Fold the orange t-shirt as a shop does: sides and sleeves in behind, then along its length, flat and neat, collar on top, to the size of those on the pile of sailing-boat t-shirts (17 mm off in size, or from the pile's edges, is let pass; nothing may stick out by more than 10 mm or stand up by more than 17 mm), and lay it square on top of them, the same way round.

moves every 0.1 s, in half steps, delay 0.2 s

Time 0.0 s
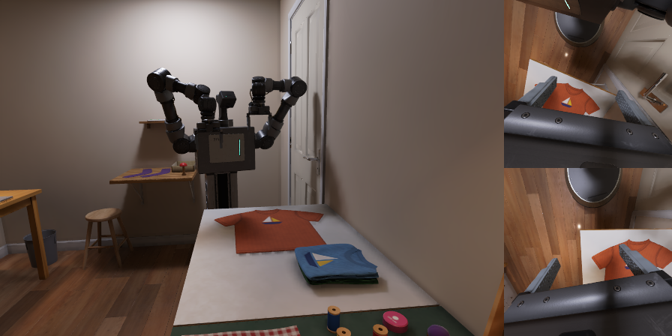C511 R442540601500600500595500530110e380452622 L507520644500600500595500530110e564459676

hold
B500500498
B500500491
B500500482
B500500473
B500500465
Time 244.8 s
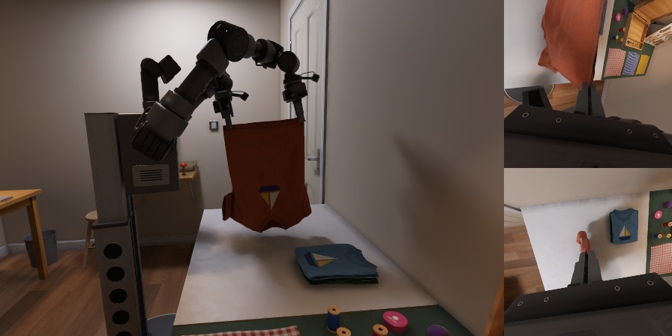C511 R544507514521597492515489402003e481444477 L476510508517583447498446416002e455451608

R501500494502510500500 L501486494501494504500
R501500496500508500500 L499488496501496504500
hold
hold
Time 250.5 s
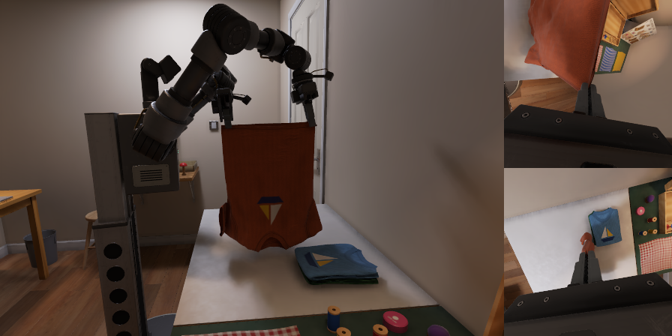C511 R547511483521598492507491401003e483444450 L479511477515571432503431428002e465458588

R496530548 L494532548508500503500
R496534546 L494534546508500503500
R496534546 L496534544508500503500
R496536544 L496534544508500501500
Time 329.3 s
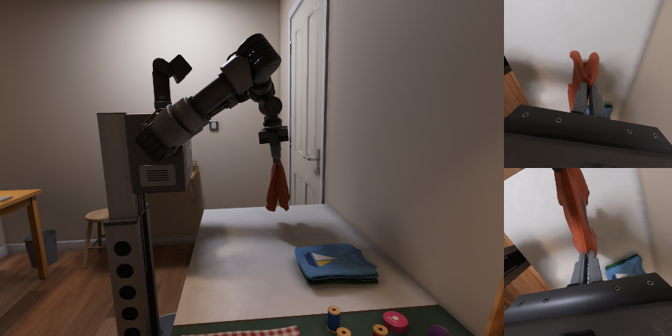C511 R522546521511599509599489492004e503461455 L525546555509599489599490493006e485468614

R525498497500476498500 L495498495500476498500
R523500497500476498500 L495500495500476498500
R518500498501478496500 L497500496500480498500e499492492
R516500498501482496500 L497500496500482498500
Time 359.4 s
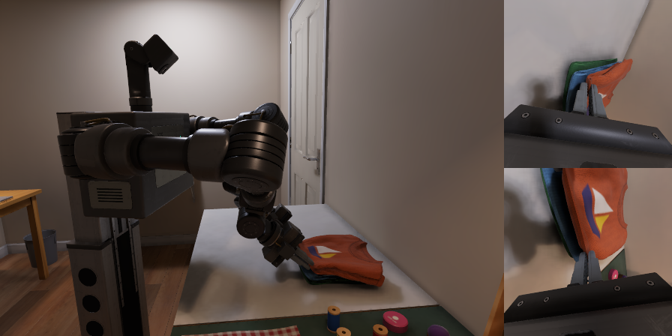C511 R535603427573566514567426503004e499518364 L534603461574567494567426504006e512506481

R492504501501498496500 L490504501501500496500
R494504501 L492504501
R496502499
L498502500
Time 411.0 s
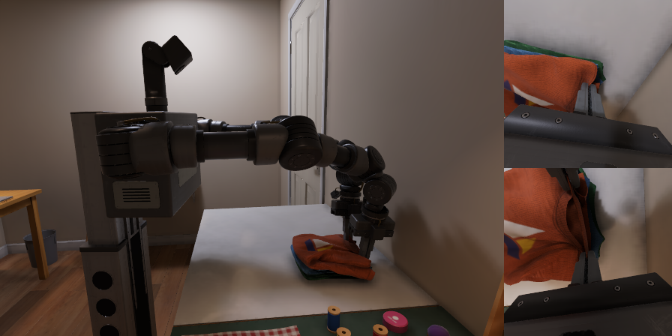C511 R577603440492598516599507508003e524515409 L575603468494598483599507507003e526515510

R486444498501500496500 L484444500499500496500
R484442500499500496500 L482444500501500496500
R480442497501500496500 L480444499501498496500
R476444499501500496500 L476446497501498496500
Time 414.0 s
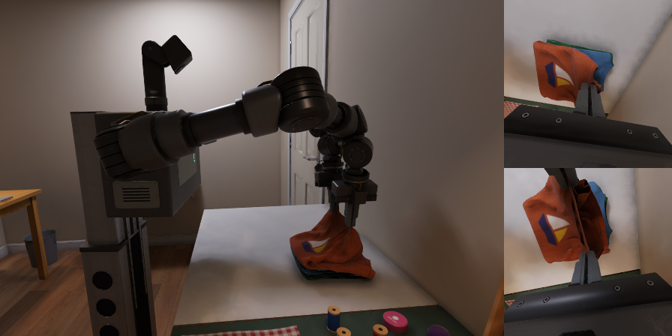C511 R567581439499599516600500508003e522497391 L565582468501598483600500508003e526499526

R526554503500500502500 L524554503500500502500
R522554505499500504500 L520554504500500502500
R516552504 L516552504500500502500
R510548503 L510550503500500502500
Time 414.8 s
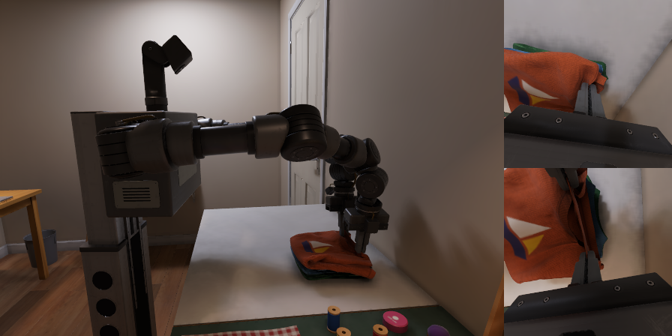C511 R575602440495599516600504508003e524512403 L573603469498598482600504507003e527514518

hold
hold
hold
R500500500500500502500 L504500501500500500511
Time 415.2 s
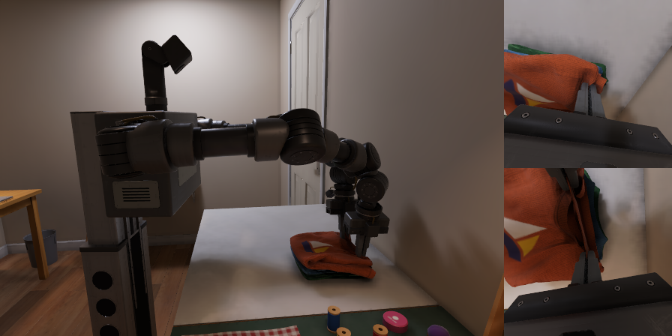C511 R575603440496599516600503508003e524513403 L573604469498598482600504507003e527514518

L510500501500500500523
L514500502
L514500500500500500521
L514500500
L512500502500500500506
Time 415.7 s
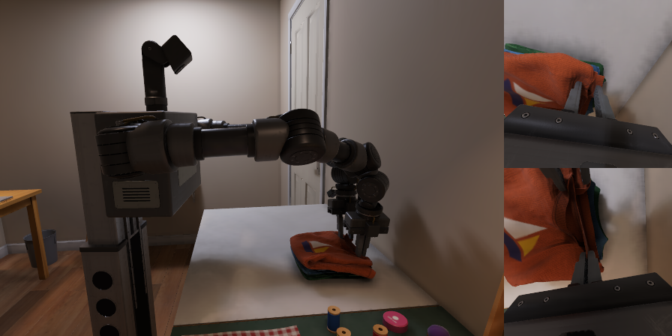C511 R575603440495599516600504508003e524513404 L575604470498598482600504508033e527515515

L510500501
L508502501
L506500501
hold
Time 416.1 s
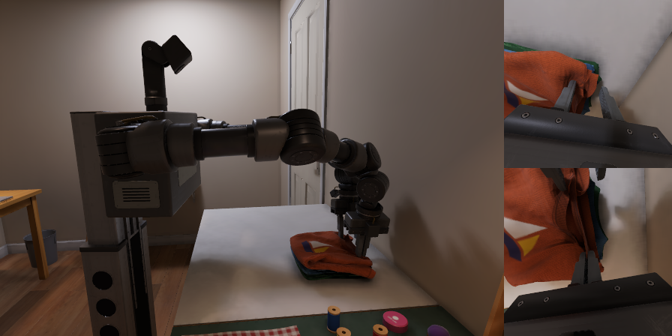C511 R575603440495599516600504508003e524513404 L577604470498598482600504507044e526516512

hold
L500500500
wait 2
L500500500503500494500
L500496498503498488500
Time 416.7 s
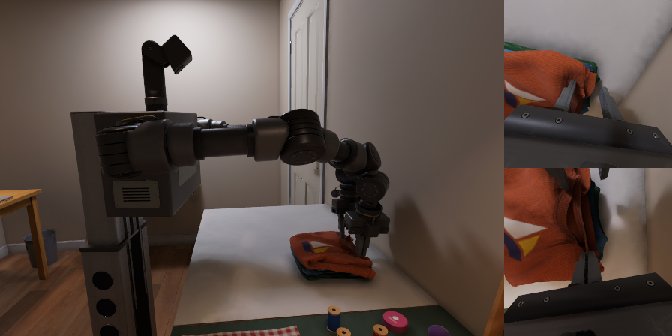C511 R575603440495599516600504508003e524513404 L578604470498598482600504507044e526516512

L500492498503498480500e508476547
L498492500501498476497e505476555
L498492502501498474497e504480551
L498492500501498476490
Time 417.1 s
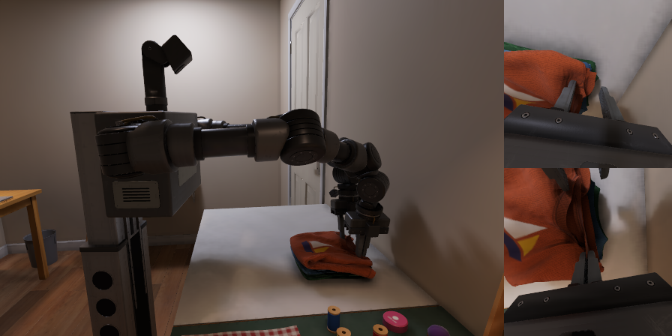C511 R575603440495599516600504508003e524513404 L578603469508598484599494508044e527513519

L494494497500500484500
L490500499501500492492
L490502501
L490502499500500498492
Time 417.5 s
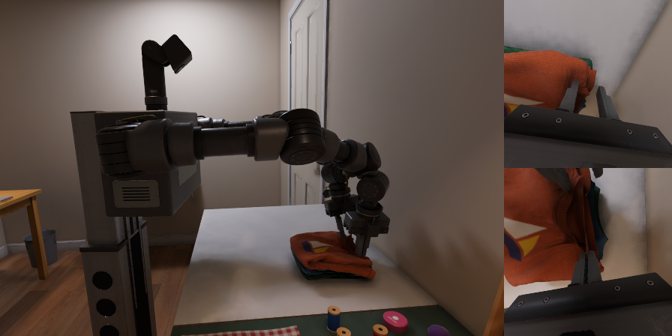C511 R575603440495599516600504508003e524513404 L577602469522596485597479509027e527511525

L490502499
L492502499
L494502499
hold
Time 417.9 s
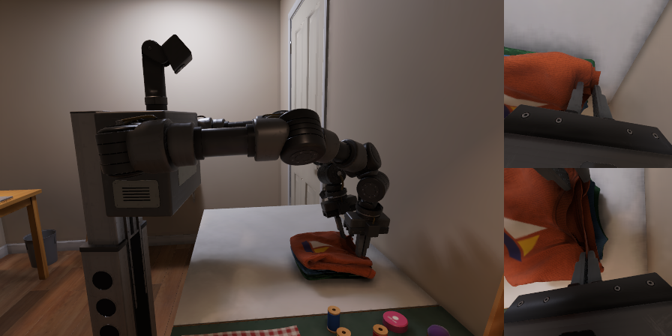C511 R575603440495599516600504508003e524513404 L575602469523596485597478509018e527511526

hold
hold
L498500502500500500492
L494500501
L494500499
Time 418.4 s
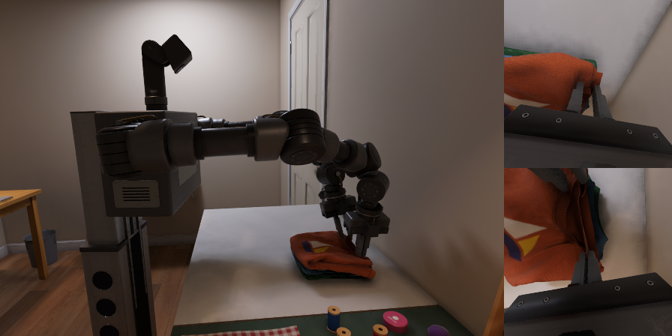C511 R575603440495599516600504508003e524513404 L574602469523596485597478509018e527511527

L494502499500500500495
L494502499500500500495
L494502499
hold
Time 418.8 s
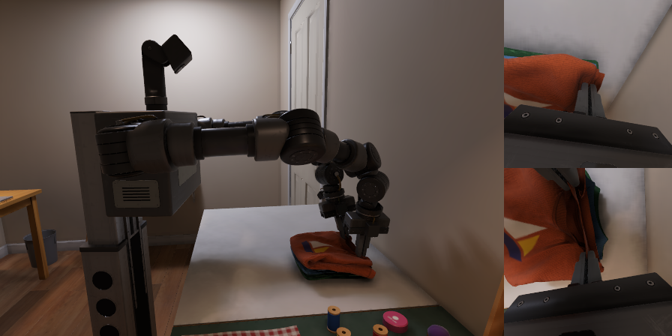C511 R575603440495599516600504508003e524513404 L573603469523596485597478509002e527511527

hold
hold
R498494500500500498500 L498494500499500504500
R498484498501500496500 L498486500499500506500
R497474496501500494500 L496476498499500510500
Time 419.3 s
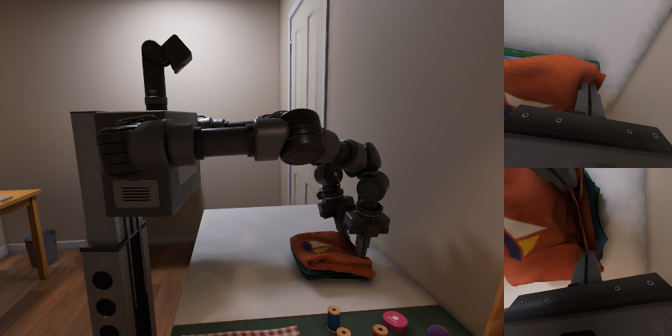C511 R575603440495599516600504508003e524513403 L573603469523596485597478509002e527511527

R492470497501500494500 L495472495498500512500
R493468495 L492468497498502512500
R490468497501500496500 L492468497499502510500
R490468499501500496500 L490468499501500510500
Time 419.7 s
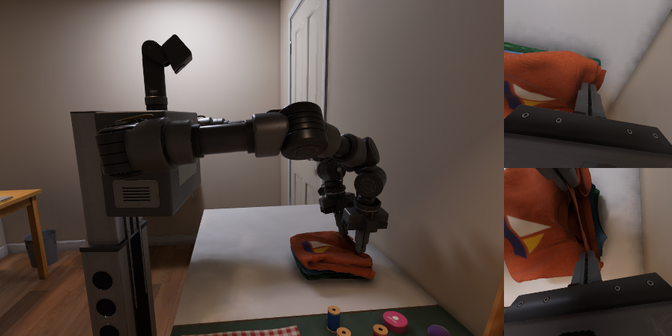C511 R574598440499599516600500508003e524507397 L572598469516597484598485509002e527508526

R488468498501500496500 L488468498501500510500
R490474499 L488472497499502508500
R492480499500500498500 L490478497499502506500
R496490499 L496488499499500504500
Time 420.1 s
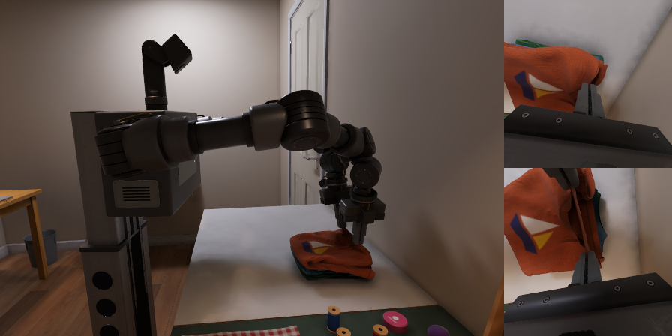C511 R572591439501599516600497508003e523502392 L570591468509598484599492509002e527504525

R498496500
hold
hold
hold
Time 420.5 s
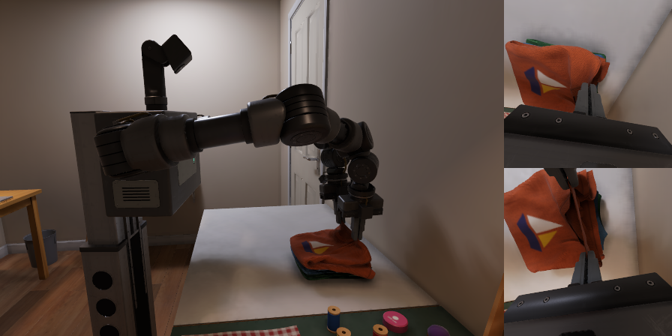C511 R571589439502599516600497508003e523501391 L569589468507598484599495508002e527503525

R496488499 L496488499
R492476499 L492476499
R486458498 L484460500500500502500e493466507
R480448497 L476450499
R472440496 L470438498500500502500
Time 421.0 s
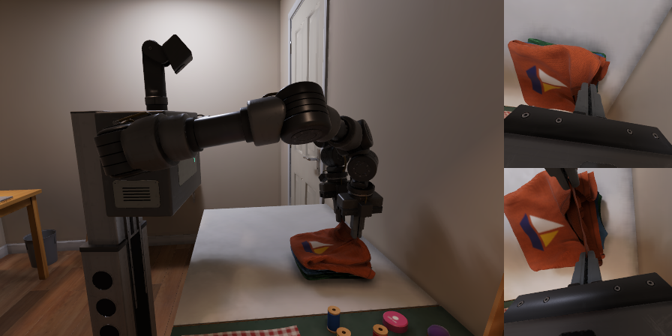C511 R570586439502599516600497508003e522498390 L568586468507598484599495508002e526500526

R464436495 L464436495499502504500
R458438497 L458440497
R454442496 L454442496
R446446495 L448444495
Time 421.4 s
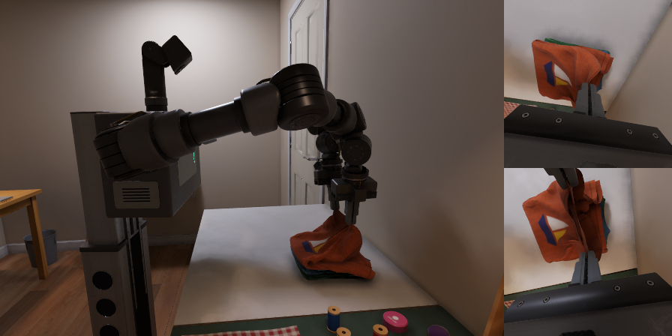C511 R564574438502599516600497508003e519489384 L562574467505598483600497508002e524491529

R440448494 L440448496
R434454496 L434456494
R432464495 L432464495e488470517
R430476495 L430474493e488474515
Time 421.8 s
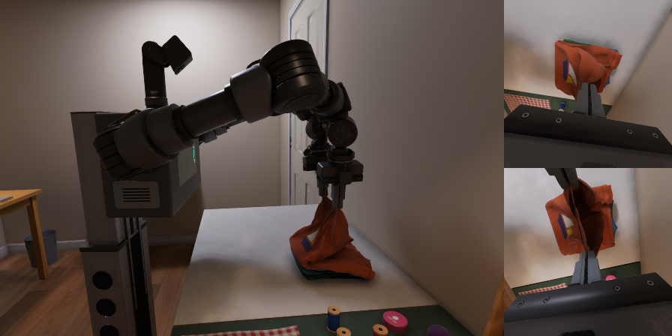C511 R553563438502599516600496508003e514482376 L550563467505598483600497508002e521484534

R430482493500500500500 L430482493500500500500
R428488493 L428488495
R428490495 L428490495
R430492495500500500500 L430492495500500500500
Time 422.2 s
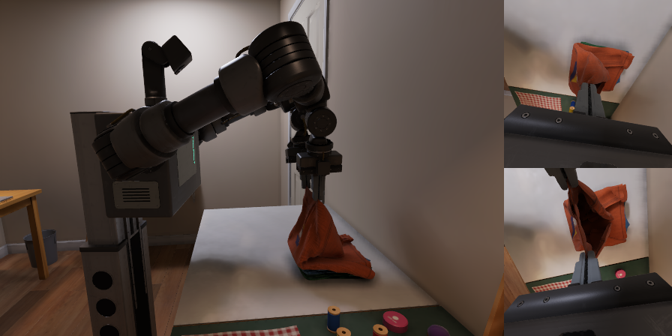C511 R538558436503599516600496508003e511479369 L536558465505598483600496508002e519480536

R438494496 L438494496
R452498496500500500500 L452498496500500500500
R466500496500500500500 L466500496500500500500
R484500498 L484500498
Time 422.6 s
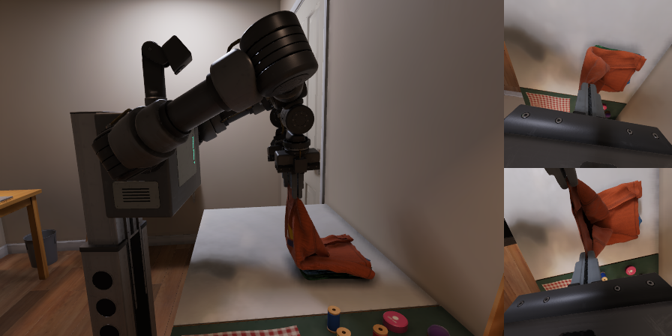C511 R525556435504599516600495508003e508478365 L522556465506598483600495508002e519478536

hold
hold
hold
hold
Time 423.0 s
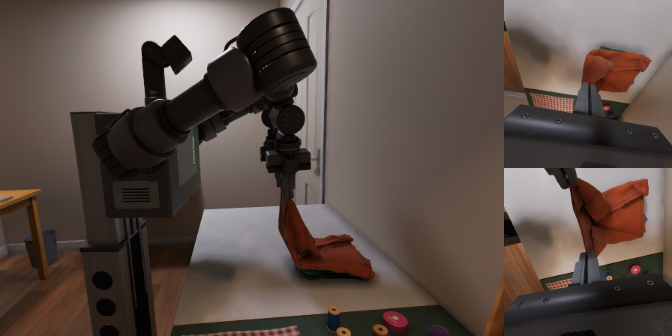C511 R522556435504599516600495507003e508477364 L519556464506598483600495508002e518478536

L498500500
hold
hold
hold
B499500500
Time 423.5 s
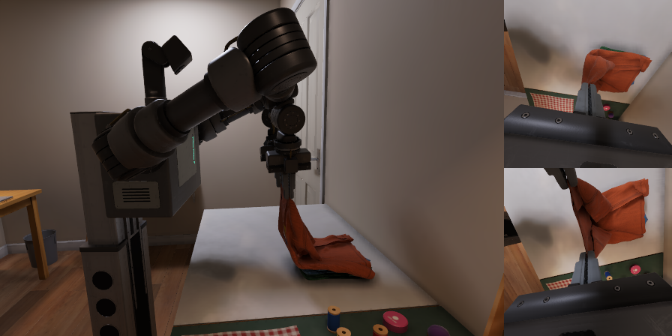C511 R522556435504599516600495507003e508477364 L519556464506598483600495508002e518478536

B490500500
R498500500 B477500500
B471500499
B477500497
hold
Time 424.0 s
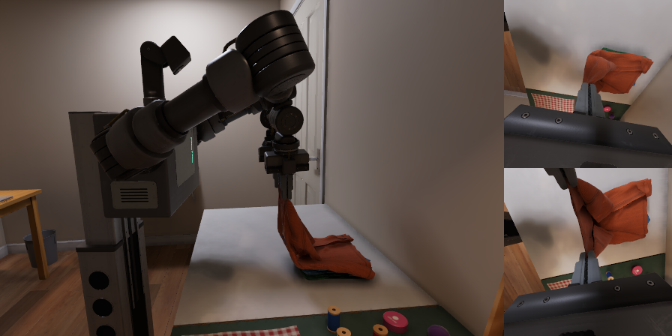C511 R517557436503599516600496508003e501478365 L514557465505598483600496508002e511478537

hold
hold
hold
hold
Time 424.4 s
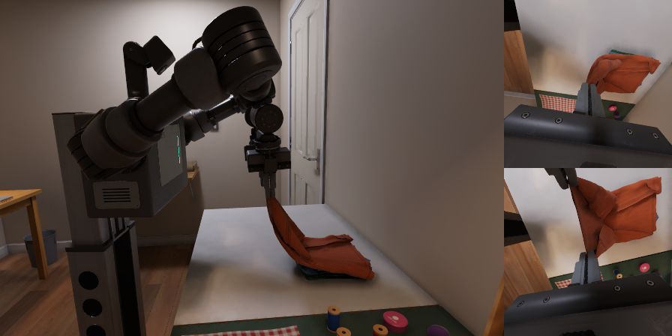C511 R511556435504599516600495507003e497478364 L509556464506598483600495508002e509478536

hold
hold
hold
hold
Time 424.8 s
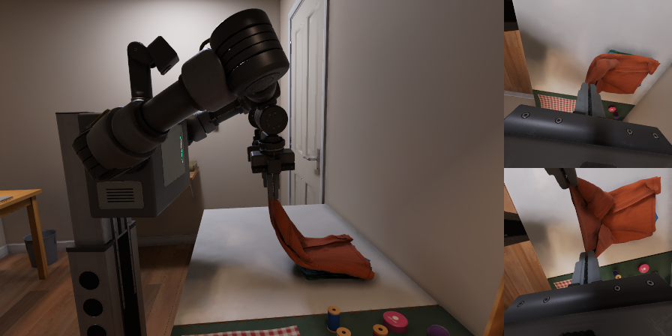C511 R511556435504599516600495507003e498477364 L508556464506598483600495508002e508478536

hold
hold
hold
hold
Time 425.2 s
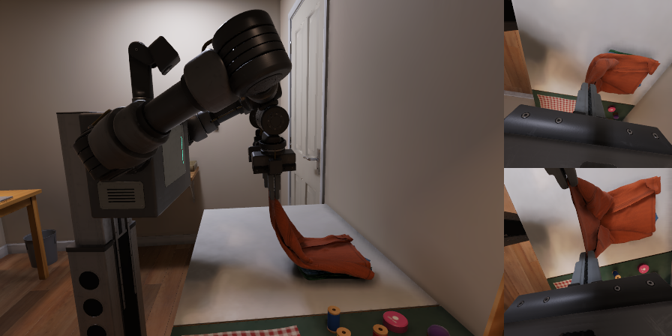C511 R512557435504599516600495507003e498478364 L509556464506598483600496508002e508478536

hold
hold
hold
R490502499500500502500 L490502499500500502500
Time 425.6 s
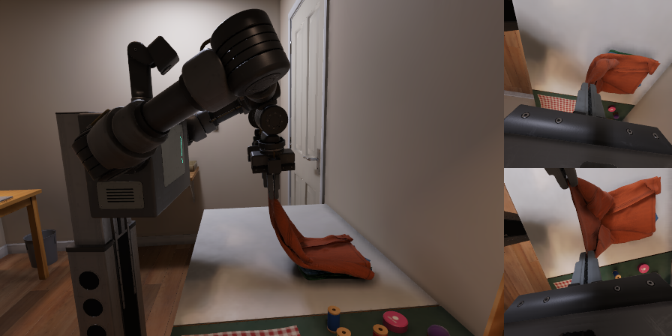C511 R512557435504599516600495507003e498478364 L509556464506598483600495508002e508478536

R482508498499500504500 L484508498499500504500e496492498
R474514497499500506500 L474516497499500506500e495488495
R466520496499500508500 L466520496499500508500e499496494
R459526493499498510500 L459524493499502510500
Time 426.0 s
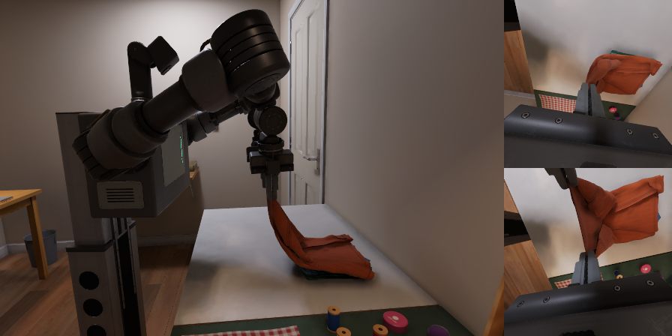C511 R509558435502599516600497508003e498478364 L507557464504598483600497508002e508477536

R452530494500498512500 L453530492498502512500
R450536494500498514500 L451538492498502514500
R450540494498500514500 L450540494500500514500
R452544494499500510500 L452544496501500510500
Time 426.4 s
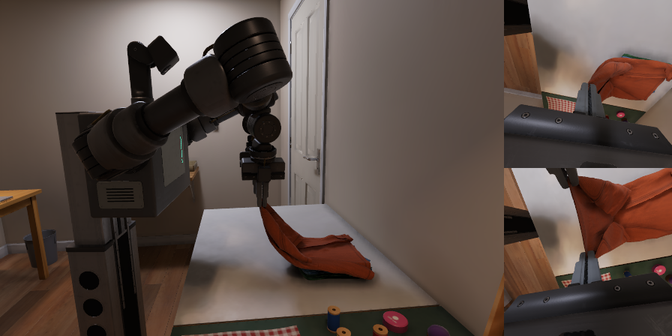C511 R500563434494599516600504508003e499483362 L498563463497598482600505507002e510481534

R454546496 L454546496
R456548496500500502500 L456548496
R458548499500500502500 L458550497500500502500
R460552497 L460552497
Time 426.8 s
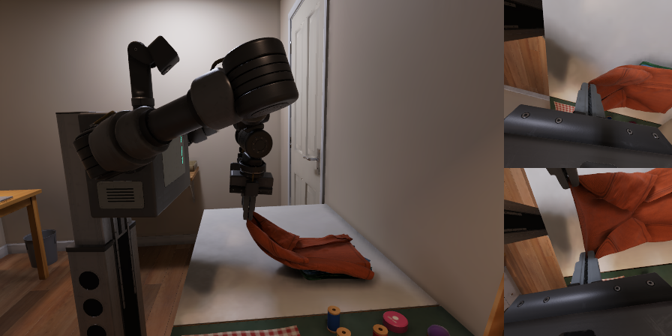C511 R491573433489598515599510508003e502490363 L489573462491598483599510507002e513488529

R464554497500500502500e517540512 L464554497
R468556498e516542514 L468556498500500502500
R472556496e514546516 L472556498
R478558497 L478558499500500498500
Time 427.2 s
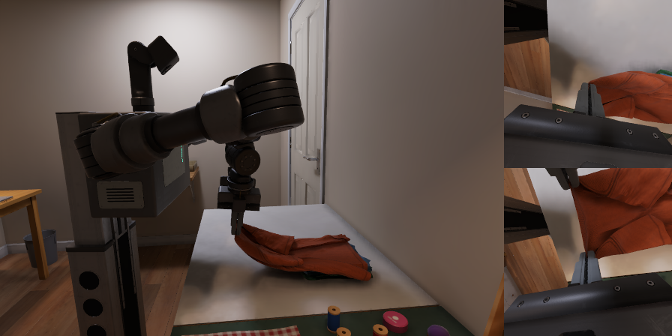C511 R483583432488598515599511508003e506498366 L481584461490598483599511507002e515498523

R482558498501500496500 L482558500499500496500e504542472
R486560498501500494500 L486560498499500494500
R486562498501500492500 L488562498501500494500
R490562501501500494500 L490560499501500494500
